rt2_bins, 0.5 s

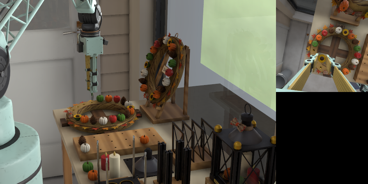R 870 -473 141, -3 1 -100, -99 -10 3, 34. Base. Camera -1123 -53 858, 89 -29 -35, -31 -95 1

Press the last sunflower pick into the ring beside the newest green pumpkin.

0 163 123 110 129 128 133 255 128 128 128
